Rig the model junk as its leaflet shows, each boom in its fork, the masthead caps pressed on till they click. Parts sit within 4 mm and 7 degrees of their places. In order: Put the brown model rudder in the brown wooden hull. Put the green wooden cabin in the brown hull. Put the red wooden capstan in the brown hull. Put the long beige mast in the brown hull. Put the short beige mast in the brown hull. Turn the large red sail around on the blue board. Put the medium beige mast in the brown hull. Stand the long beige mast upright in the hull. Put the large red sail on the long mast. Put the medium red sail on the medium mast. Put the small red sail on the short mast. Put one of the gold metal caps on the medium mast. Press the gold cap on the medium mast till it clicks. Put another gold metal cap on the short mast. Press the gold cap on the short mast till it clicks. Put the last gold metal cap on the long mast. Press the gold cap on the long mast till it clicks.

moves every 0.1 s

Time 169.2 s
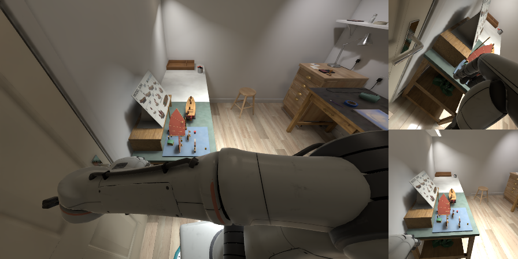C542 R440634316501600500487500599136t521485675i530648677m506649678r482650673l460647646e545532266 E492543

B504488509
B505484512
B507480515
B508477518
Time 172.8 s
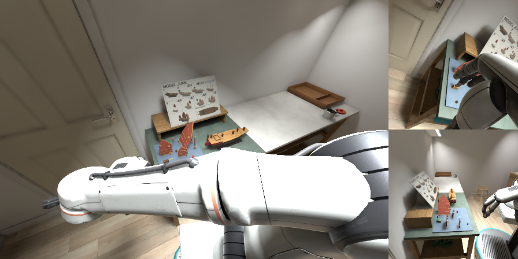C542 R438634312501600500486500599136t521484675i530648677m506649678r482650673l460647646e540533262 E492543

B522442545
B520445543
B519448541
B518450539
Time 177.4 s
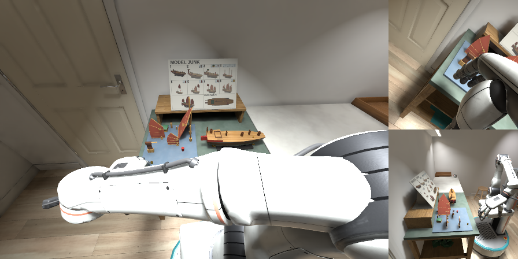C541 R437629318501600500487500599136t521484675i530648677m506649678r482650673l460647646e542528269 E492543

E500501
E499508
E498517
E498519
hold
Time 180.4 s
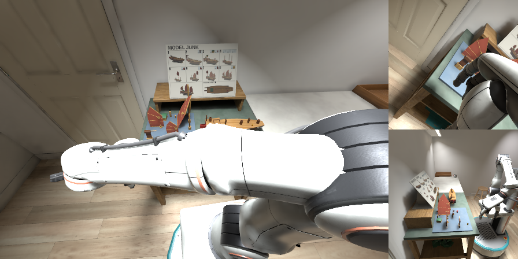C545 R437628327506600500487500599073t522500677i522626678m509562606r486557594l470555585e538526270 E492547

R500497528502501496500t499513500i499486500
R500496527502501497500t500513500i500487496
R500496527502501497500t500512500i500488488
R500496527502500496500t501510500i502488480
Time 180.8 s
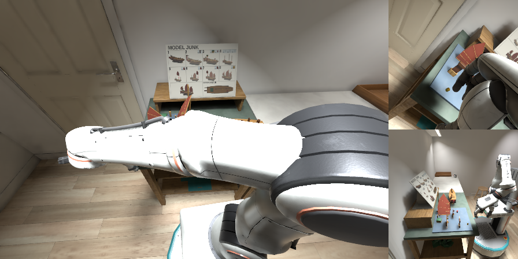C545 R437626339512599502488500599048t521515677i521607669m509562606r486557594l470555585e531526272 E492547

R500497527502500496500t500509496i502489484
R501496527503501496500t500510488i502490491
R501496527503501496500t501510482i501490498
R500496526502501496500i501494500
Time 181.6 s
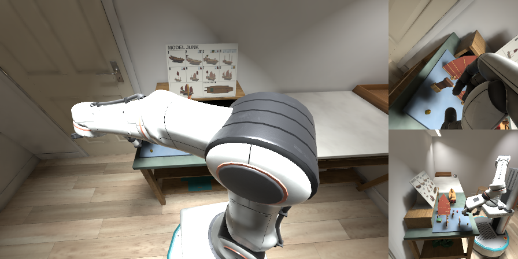C545 R437624364525597505491498600015t524540655i525591657m509562605r486557594l470555585e517528280 E492547

R500496527502500496500t501503500
R500497526502500497500
R500497526502501497500t500498500i500499500
R500499525502501496500t500501499i500497499m500500498r499500498l500500498
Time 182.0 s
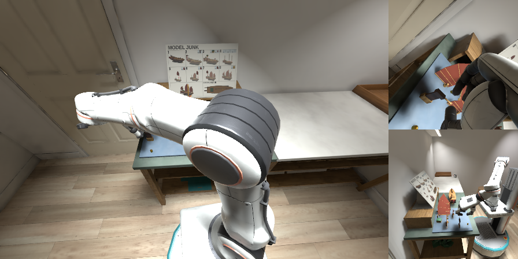C545 R436623376530595506492497600014t524541654i525590657m509562605r486557594l470556585e510530285 E492547

R500506523502500496500t500501500i499500500m500500501r499500500l501500500
R501512518502500497500m500500501
R501515509i500501500m500500501r500500501l500500501
R501513502
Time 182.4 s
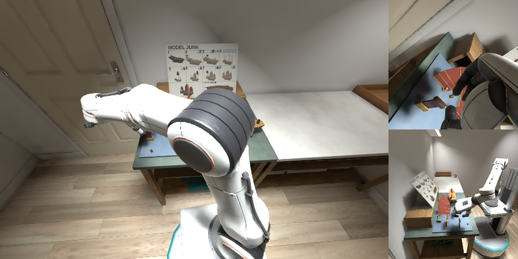C546 R437628382534594507492496600012t525542655i525590656m509562606r486557594l470556585e504533290 E492547

R501506499
R501501499
hold
hold
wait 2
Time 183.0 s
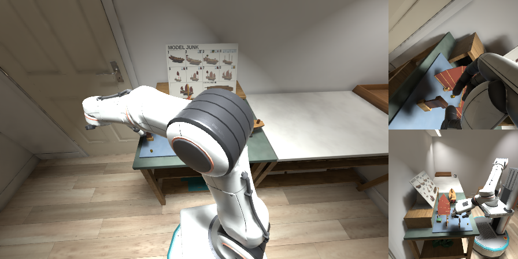C546 R437629382534594507491495600012t525543655i525590656m509562605r486557594l469556585e504533290 E492547

R501498499
hold
hold
hold
R501506500
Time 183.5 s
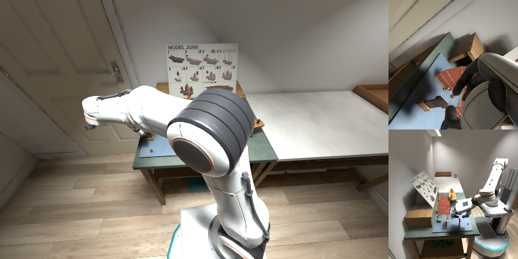C546 R437629382534594507491495600012t525543655i525590656m509562605r486557594l469556585e504533290 E492547

R501513500501499500500
R502518500
R502518499500499500500
R501515500
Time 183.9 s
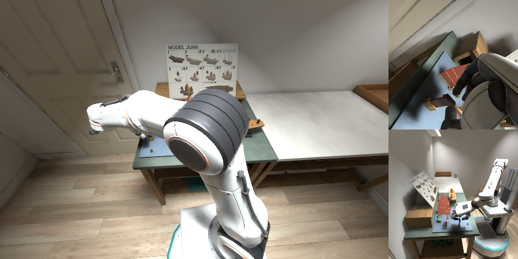C546 R437636382534594508490495599012t525543655i525590656m509562605r486557594l469556585e503534291 E492547

R501510500
R501504500
hold
hold
R501499499t500503500i500498500
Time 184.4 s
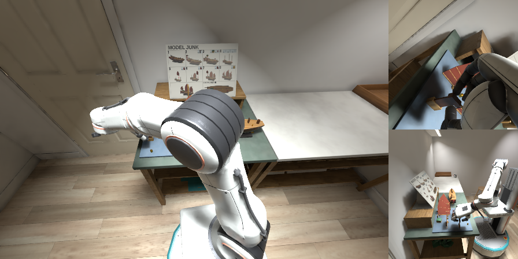C546 R437639382534594508490495599012t525543655i525590656m509562605r486557594l469556585e502534292 E492547

Rt500505500i500495500
hold
Rt500503500i501495500
Rt500502500i501495500
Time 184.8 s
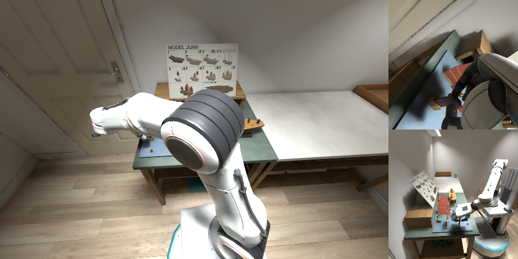C546 R437639382534594508490495599004t525548655i526585657m509562605r486557594l469556585e502534292 E492547

Rt500502500i501495500
Rt500503500i500495500
Rt500504500i500495500
Rt499500500i500498500
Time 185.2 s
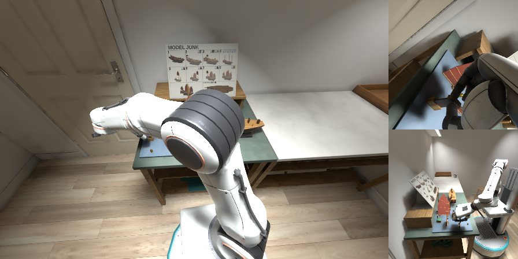C546 R437639382534594508490495599000t524550655i526580657m509562605r486557594l469556585e502534292 E492547

Rt500502498i500497498m500500499r500500498l501500499
Rt501506496i501493495m500500496r500500496l501501496
Rt502510495i502491494m500500495r500500496
Rt501509496i502492496m500500495r500500496l501501496
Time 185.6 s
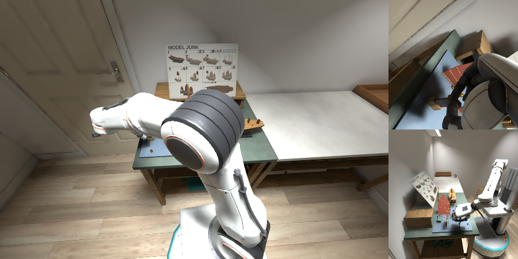C546 R437639382534594508490495599000t525551653i526579655m509562601r486557590l470556581e502534292 E492547

Rt501510496i502491496m500500495r500500496l501501497
Rm500500496r500501496l501501497
Rt501509497m500500496r500501496l500501497
Rm500500496r500501496l500501497
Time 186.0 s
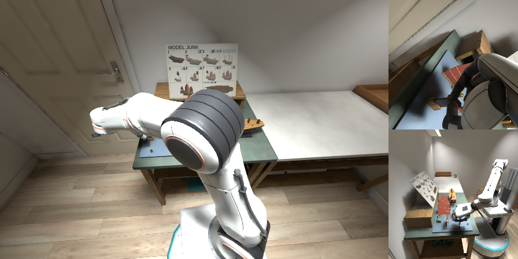C546 R437639382534594508490495599000t525551654i527579656m509562595r486557585l470558577e502534292 E492547

R501498499
R501493499m500500496r500501496l500501497
R501487499
R501482499m500501497r500501497l500501497
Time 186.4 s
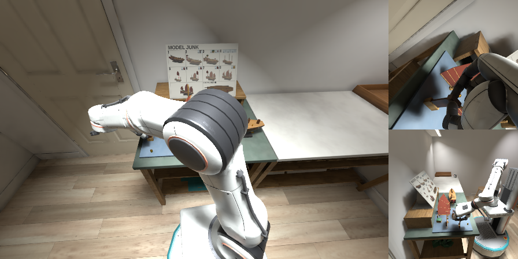C546 R437636382534594509490495599000t525551654i527579656m509562591r486558581l469559574e503534291 E492547

R501481499m500502498r499502498
R501483499
R501487500
R501492500
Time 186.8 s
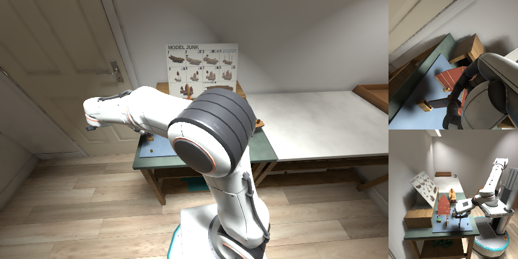C546 R437629382534594509490495599000t525551654i527579656m509564589r486560580l469560572e505533290 E492547

hold
hold
Rr500502499l501499502
hold
hold
Rl501499501
hold
Rl501499501
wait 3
R506493500
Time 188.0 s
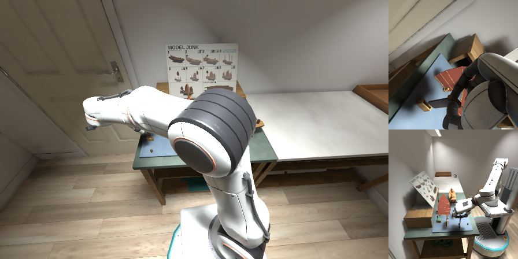C546 R437629382534594508490495599000t525551654i527579656m509564589r486561579l469558574e505533290 E492547

R512488501
R525487504
R538489507500501500500
R546489508
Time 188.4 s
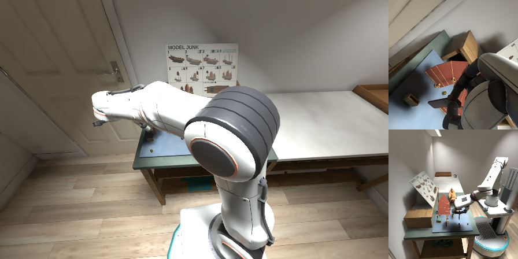C546 R447625384534594508490495599000t525551654i527579656m509564589r486561579l469558574e512530287 E492547

R548489508499501500500
R549489508499501500500
R549489508
R549488508500502500500
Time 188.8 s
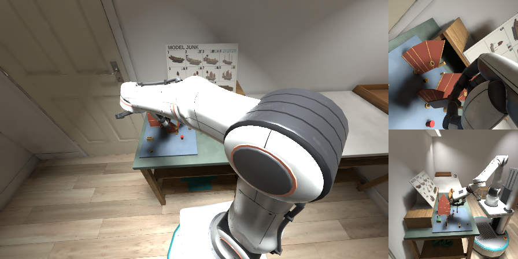C546 R468620388533594507491496600000t525551654i527579656m509564589r486561579l469558574e524527280 E492547

R549488508
R550489508499501499500
R550489508499501499500
R549488508500502499500
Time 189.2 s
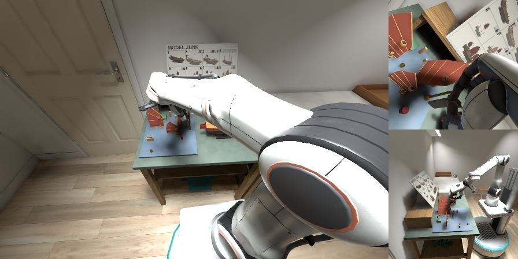C546 R489615391533594505493497600000t525551654i527579656m509564589r486561579l469558574e532526272 E492547

R549489508
R545490507500501499500
R539492506
R525500504
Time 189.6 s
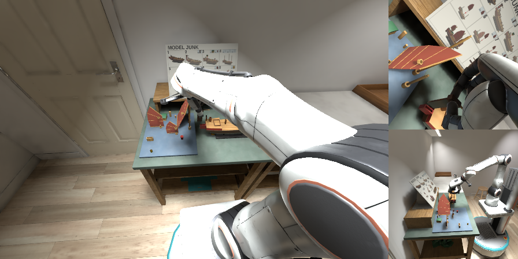C545 R509611394533594504494498600000t525551654i527579656m509564589r486561579l469558574e535526266 E492547

R512508502
R504508501500501499500
hold
hold
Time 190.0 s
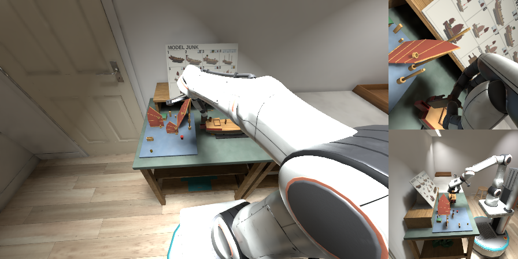C546 R512614395533594503495498600000t525551654i527579656m509564589r486561579l469558574e534526267 E492547

hold
R500504500
R500508500501499500500
R500510500
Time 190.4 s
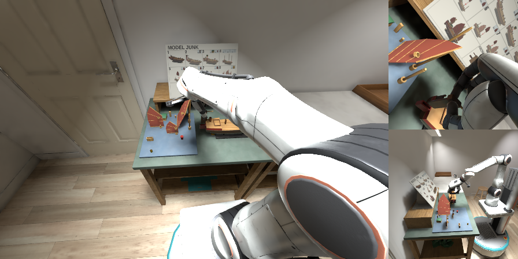C546 R512616395534594504495498600000t525551654i527579656m509564589r486561579l469558574e534526267 E492547

R500508500
R500507500500500499500
R500506500
R500505500
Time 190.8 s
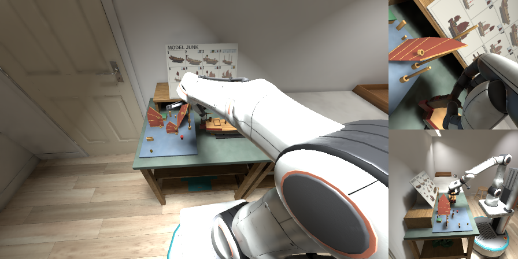C546 R512619395535594504495498600000t525551654i527579656m509564589r486561579l469558574e534526268 E492547

R501504500
R501503500
hold
hold
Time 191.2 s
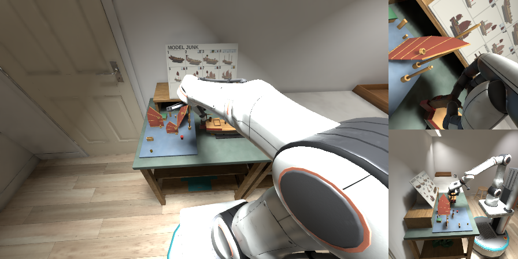C546 R512621396535594504494498600000t524551654i527579656m509564589r486561579l469558574e533526269 E492547

hold
R500508499
R500517500
R501523500
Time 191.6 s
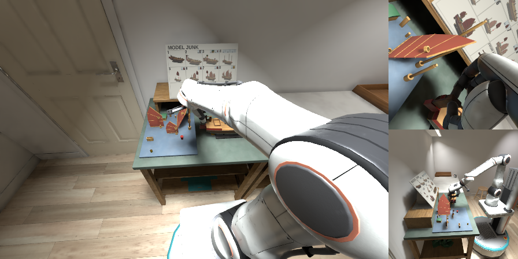C545 R512626396535594504495498600000t524551654i527579656m509564589r486561579l469558574e533526270 E492547

R501524500
R500522500
R500518499
R501513500
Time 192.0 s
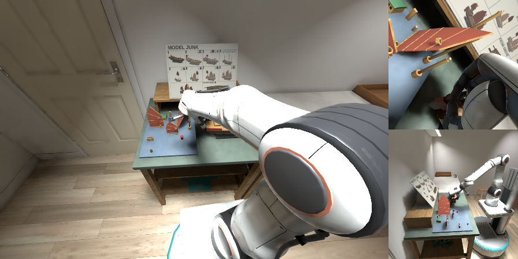C546 R512635395535594504495498600000t524551654i527579656m509564589r486561579l469558574e531526274 E492547

R500509500
R500505500
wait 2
Rt501505499i501495498l500499501
Rt500500501i500499500l500500501
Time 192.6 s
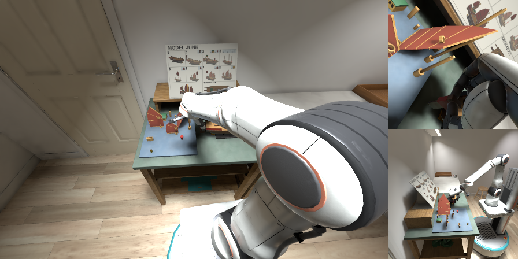C545 R512637395534594504495498600000t524551654i527579656m509564589r486561579l469557574e531526275 E492547

Rt500499500i500501500l500501500
Rt500498500i500502500l501501500
Rt500498499i500502499l501500500
Rt501498500i500503500
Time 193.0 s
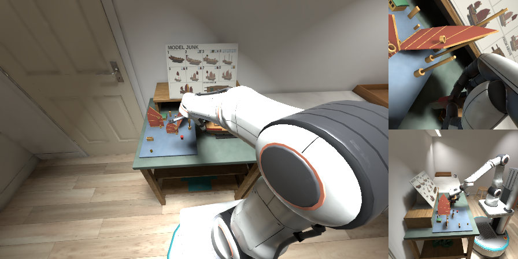C546 R512637395535594504494498600003t524548654i527581656m509564589r486562579l469558574e531526275 E492547

Rt501492500i499509500m500499506r500499502l500499502
Rt500494500i498508500m500499508r500495506
Rt500497500i498506500m500500508r500498506l501498508
Rm500500508r500497506l502499506
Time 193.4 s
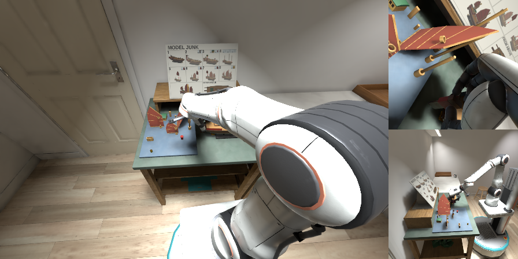C546 R512637395535594504494498600013t524542654i525590656m509563597r486558584l469556577e531526275 E492547

Rm500499507r500499508l501500504
Rl501500503
Rm500500503r500501505
Rr500500502
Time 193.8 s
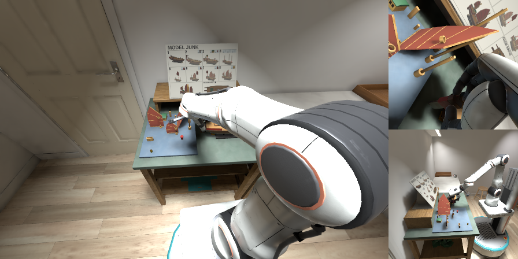C546 R512637395535594504494498600012t524543654i525591656m509562604r486557592l470556583e531526275 E492547

Rl500500501
Rm499500501r500500501
hold
R501494499
R501485499
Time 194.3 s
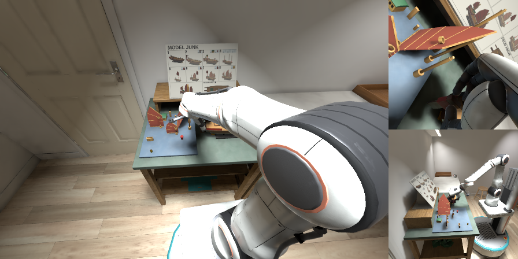C546 R512635395535594504494498600012t524543654i525591656m508562605r486557594l469556584e531526275 E492547

R501475499
R501467499
R501466499
R500474499
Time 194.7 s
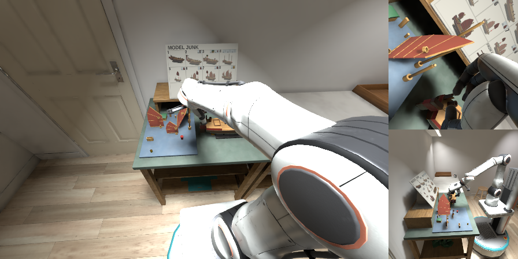C545 R512622395534594505494497600012t524543654i525591656m508562605r486557594l469556584e533526269 E492547

R500484500
hold
R501498500
hold
hold
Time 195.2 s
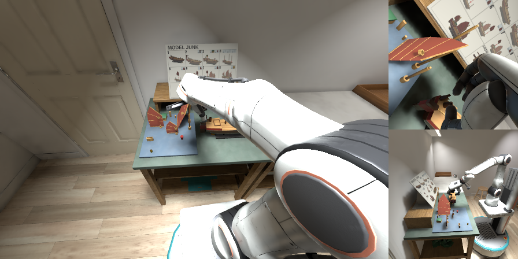C546 R512619395535594504494498600012t524543654i525591656m508562605r486557594l469556584e534526268 E492547

Rt500499502i499502503
Rt500490512i497514514
Rt499470521i496535521
Rt498453519i496547515
Rt500458509i500538504
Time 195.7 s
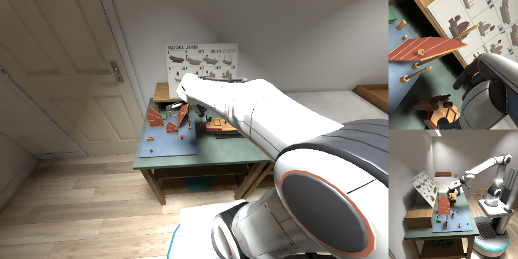C546 R512619395535594504494498600060t523513676i520627678m508562605r486557594l469556584e534526268 E492547

Rt498472499
Ri502508499
Rt499494499
hold
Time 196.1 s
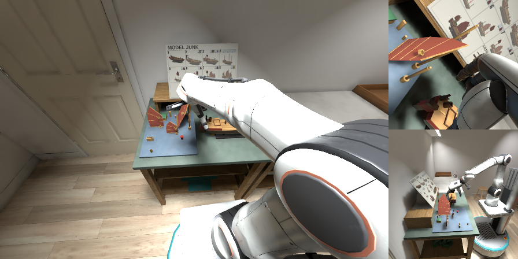C546 R512619395535594504494498600099t521485675i522648676m508562605r486557594l469556584e534526268 E492547

hold
Rt500501500
hold
hold
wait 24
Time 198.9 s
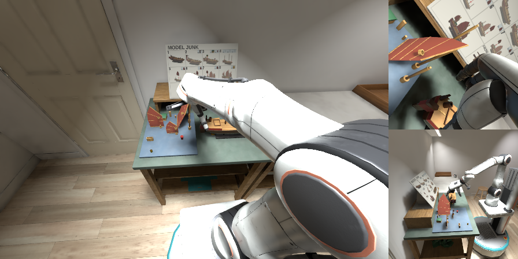C546 R512619395535594504494498600099t522484675i522648676m508562605r486557594l469556584e534526268 E492547

R501490500t500505502i500494502
R501479499t500510502i500487502
R501466499t499514501i499483501
R500458499
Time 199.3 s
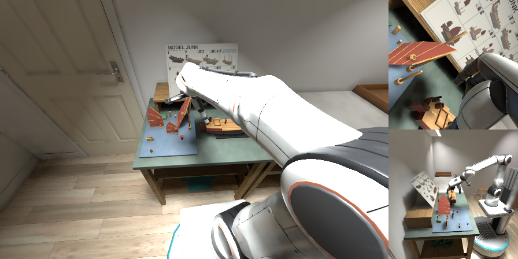C546 R512609395535594505494497600078t522498677i521632678m508562605r486557594l469556584e535526266 E492547

R500453499t500509499i500490499
R500452499t500511500i500488500
R501450499t500513500i500486500
R500450500499501501500t500513500i500486500
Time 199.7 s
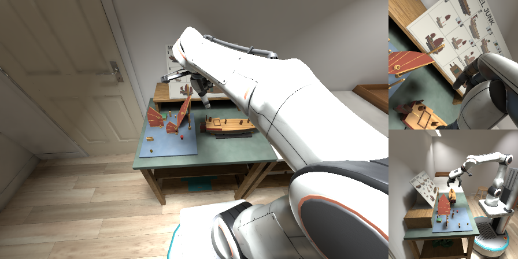C545 R512587395534594505495497600057t521511677i521617678m508562605r486557594l469556584e536527263 E492547

R494452503500505502500t500511500i500487500
R488458506501509502500t500510500i500488500
R482477510501513503500t500510500i500488500
R479498513501516505500t500510500i500496500
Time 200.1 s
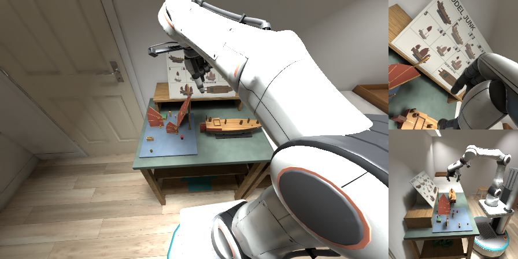C545 R505573399530595501510495599037t521524677i521602678m508562605r486557594l469556584e533526270 E492547

R477512514501517505500t500510500i500496500
R476518513502517505500t500499500
R477520513502517505500t501504499i501491499m500500498r500500498l501500498
R477520513502517505500t500504500i500498500m500500501r499500500l501500500
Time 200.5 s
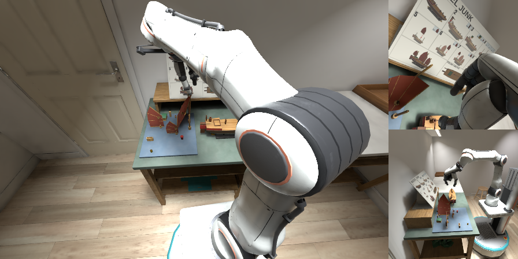C546 R494581404522598497537495593028t522530676i522598677m508562604r486557593l470556583e526527282 E492547

R477520513502517505500t500506500i500497500m501500500r500500499
R478520513502517505500t500511498i500492498m500500497r500501497l500500498
R478520512501516506500t500499500i500501500m500500501r500500501l500500501
R477520512501516506500t499498501i499503501
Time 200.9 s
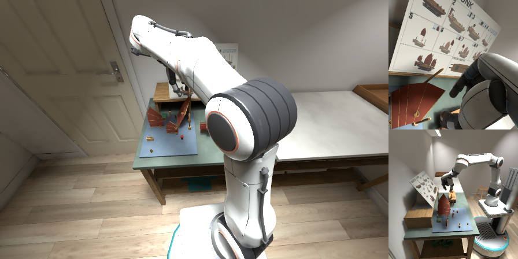C546 R483590410512599495560496580021t522536676i522596677m509561604r486557593l470556584e518531295 E492547

R477519512502517505500
R478519511502516505500t500499500
R478519511502516506500
R478520511502517506500
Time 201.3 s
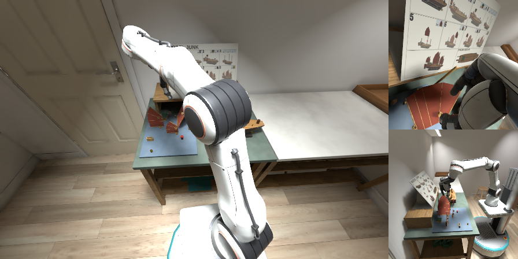C546 R472599415503600496579499562025t521534676i521599678m509561605r486557594l470556585e508537306 E492547

R478520512502517505500
R478519512502516505500
R477519511502516506500
R477519511502517506500
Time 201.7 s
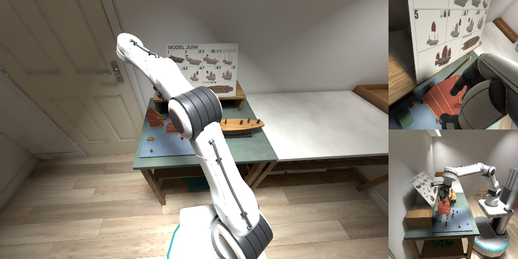C546 R462608421495600500592504539025t521534676i521599678m509561605r486557594l470556585e499548318 E492547

R478520511501517506500
R478521511501516506500
R479528510502515506500
R481536509502514505500
